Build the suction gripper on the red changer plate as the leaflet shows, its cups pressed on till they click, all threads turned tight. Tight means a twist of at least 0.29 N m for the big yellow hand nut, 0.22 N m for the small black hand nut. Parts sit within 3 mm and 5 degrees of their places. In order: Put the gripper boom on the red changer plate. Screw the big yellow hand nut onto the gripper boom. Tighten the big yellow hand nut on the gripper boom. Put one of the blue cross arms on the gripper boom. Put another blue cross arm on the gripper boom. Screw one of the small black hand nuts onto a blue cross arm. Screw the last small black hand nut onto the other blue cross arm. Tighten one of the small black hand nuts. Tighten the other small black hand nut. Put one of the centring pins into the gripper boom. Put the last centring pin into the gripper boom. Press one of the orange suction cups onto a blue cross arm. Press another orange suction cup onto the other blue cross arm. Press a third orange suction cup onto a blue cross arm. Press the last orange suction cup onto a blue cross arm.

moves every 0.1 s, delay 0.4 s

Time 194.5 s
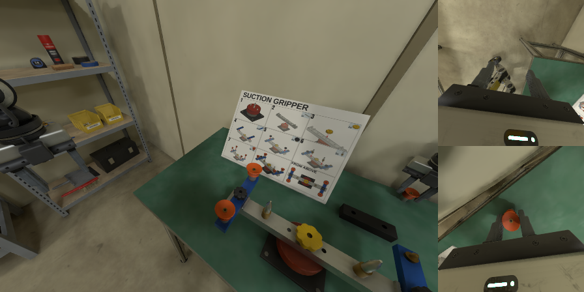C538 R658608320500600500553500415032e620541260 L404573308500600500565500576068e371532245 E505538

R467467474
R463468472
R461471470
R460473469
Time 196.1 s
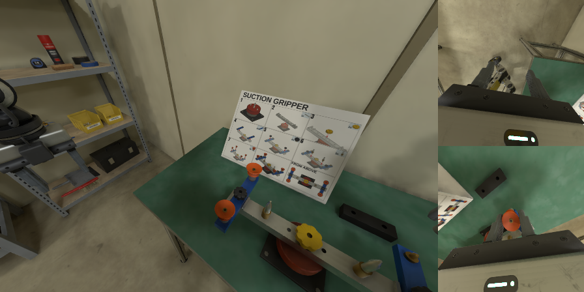C538 R602568277500600501553501415032e629532213 L404573308500600500565500576068e371532245 E505538

R499501500e501500499
Re500500500
hold
hold
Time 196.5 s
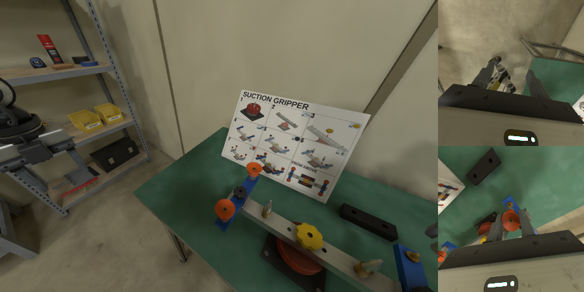C538 R595569271500600500553500415032e629533210 L404572308500600500565500576068e371532245 E505538

hold
R500510502
R500520503500500499500
R500521503
R500517501501500500505
R500514500
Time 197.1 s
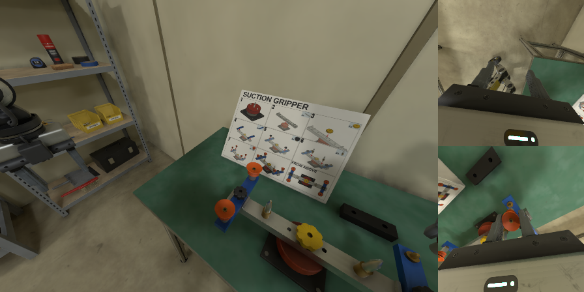C538 R594569271499600500553501415032e629533210 L404572308500600500565500576068e371532245 E505538

R500512500500500500490
R500511501500500500490
R500510501
R500512500
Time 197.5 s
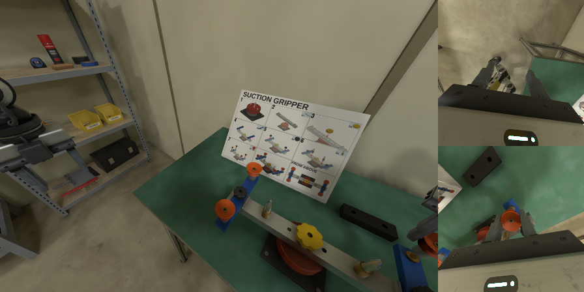C538 R595577272500600500553500415036e629533209 L404572308500600500565500576068e371532245 E505538

R500515501
R501515501
hold
hold
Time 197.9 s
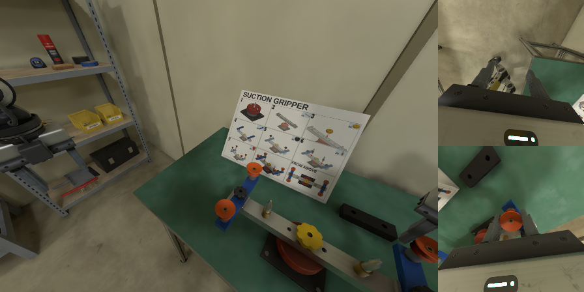C538 R595581272500600501553500415041e629533209 L404572308500600500565500576068e372532246 E505538

hold
R500509500500500500500
R500504500
R500500500
R500497500501500500500
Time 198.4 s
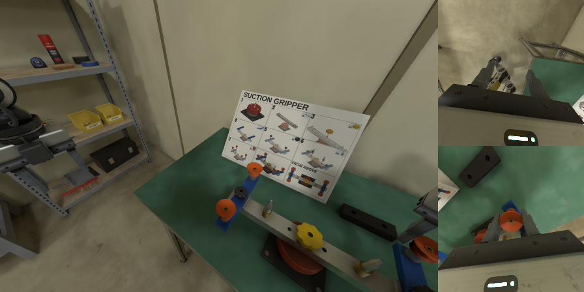C538 R595581272501600500553500415042e629533209 L404573308500600500565500576068e372532246 E505538

hold
hold
hold
hold
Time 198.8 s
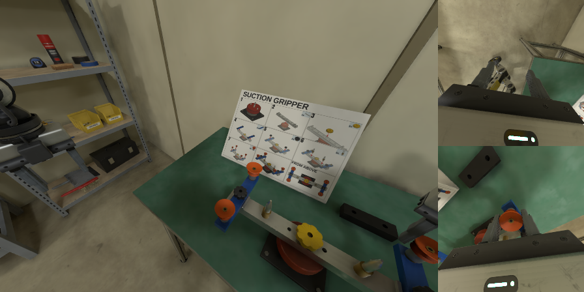C538 R594580272501600500553500415042e628532209 L404572308500600500565500576068e371532245 E505538

R500497500501500500526
hold
hold
hold
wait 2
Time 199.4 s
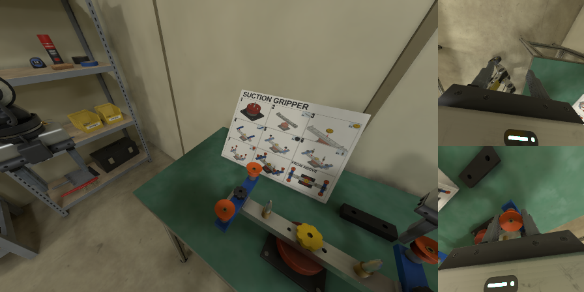C538 R594580272501600501553500415054e628532208 L404572308500600500565500576068e371532245 E505538

R500490500499500501500
R501479502
R510474513500501500500
R520477524500502500500
R527487533
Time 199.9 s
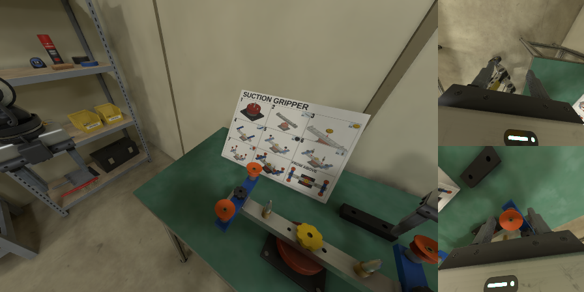C538 R594580272501600501553501415068e628532208 L404572308500600500565500576068e371532245 E505538

R529498535500502500500
R523508528
R514512517500501499500
R507509508500501499500
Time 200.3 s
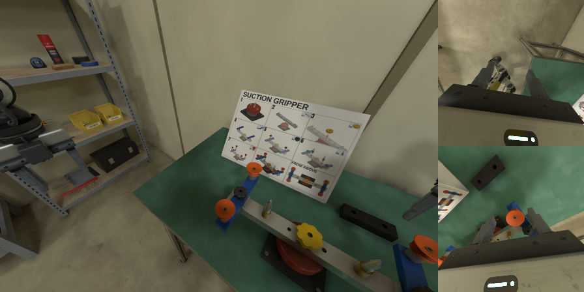C538 R599570277500600501552501414068e629532214 L404572308500600500565500576068e371532245 E505538

hold
hold
hold
E492501
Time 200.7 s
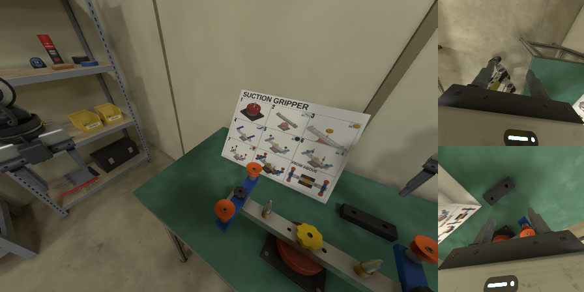C538 R608572288500600500550500414068e630532221 L404572308500600500565500576068e371532245 E505538

E468503
E435507
E403511
E384513
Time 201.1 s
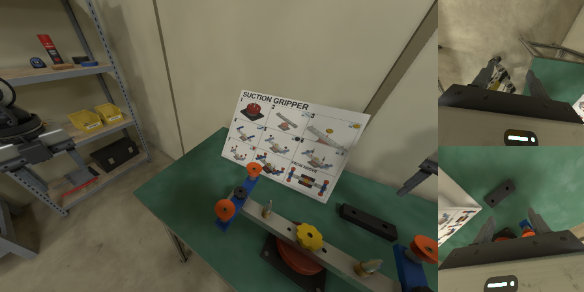C538 R609573289500600500550500413068e630532222 L404572308500600500565500576068e371532245 E505538

E383513
E401511
E434507
hold
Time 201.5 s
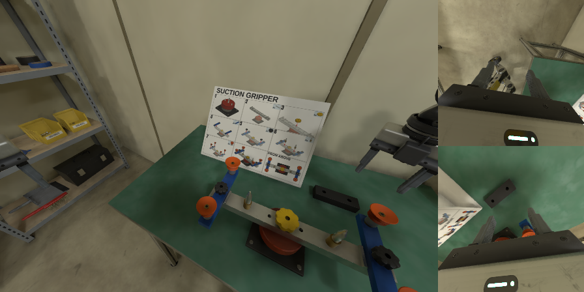C540 R593572311500600500567500426068e628531250 L389572286500600500547500588068e370532218 E493539

hold
hold
hold
hold
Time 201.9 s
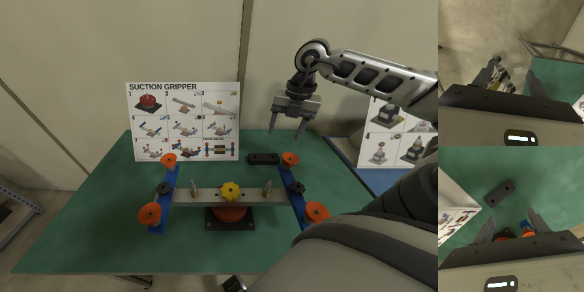C543 R548571343500600500592500462068e606530303 L374571233500600500505500600068e386530163 E468542

hold
hold
hold
hold
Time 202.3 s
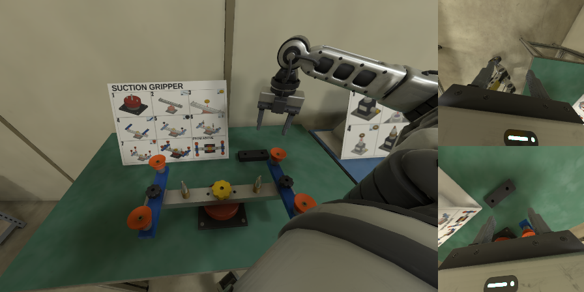C543 R542571345500600500594500466068e602530308 L374570227500600500500500600068e389530158 E465542

hold
hold
hold
hold
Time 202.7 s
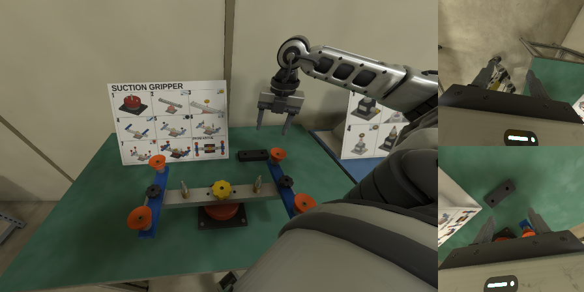C543 R542571345500600500594500466068e602530308 L374570227500600500500500600068e390530158 E465542

hold
hold
hold
hold
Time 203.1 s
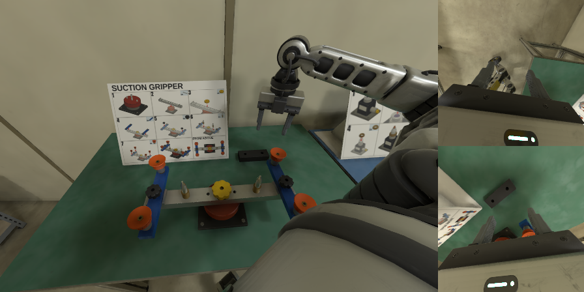C543 R542571345500600500594500466068e602530308 L374570227500600500500500600068e390530158 E465542

done
